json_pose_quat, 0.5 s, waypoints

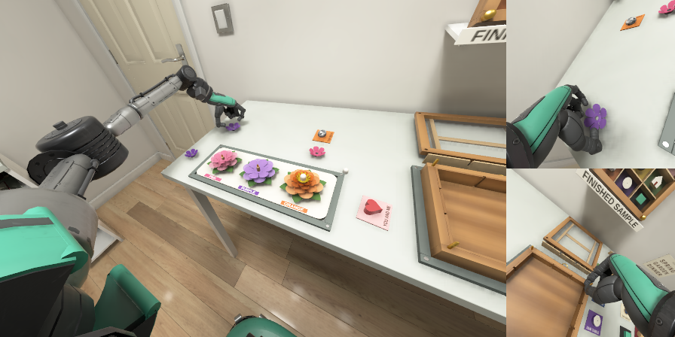R 558 -287 969, 0 0 -100, 100 -1 0, 0, tips 14 42 123, 19 52 126, 6 44 68, -10 41 61, -21 40 55. L 655 461 842, 0 -1 -100, -84 55 -1, 32, tips 15 -15 107, 16 -79 108, 6 -44 74, -10 -40 66, -21 -39 59. Base. Head 31 30. Camera 202 47 1164, 57 45 -69, 50 -86 -15
{"right": {"position": [0.558, -0.287, 0.969], "rotation": [0.000, 0.710, 0.704, -0.003], "gripper": 0.000, "thumb": [0.014, 0.042, 0.123], "index": [0.019, 0.052, 0.126], "middle": [0.006, 0.044, 0.068], "ring": [-0.010, 0.041, 0.061], "little": [-0.021, 0.040, 0.055]}, "left": {"position": [0.655, 0.461, 0.842], "rotation": [0.002, 0.475, -0.880, 0.007], "gripper": 0.032, "thumb": [0.015, -0.015, 0.107], "index": [0.016, -0.079, 0.108], "middle": [0.006, -0.044, 0.074], "ring": [-0.010, -0.040, 0.066], "little": [-0.021, -0.039, 0.059]}, "base": [0.000, 0.000, 0.000], "head": [0.544, 0.518]}

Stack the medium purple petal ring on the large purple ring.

{"right": {"thumb": [0.015, 0.044, 0.122], "index": [0.019, 0.049, 0.125]}, "left": {"position": [0.656, 0.461, 0.825], "gripper": 0.031, "thumb": [0.016, -0.015, 0.107], "index": [0.015, -0.079, 0.108], "ring": [-0.010, -0.041, 0.065], "little": [-0.022, -0.039, 0.059]}}
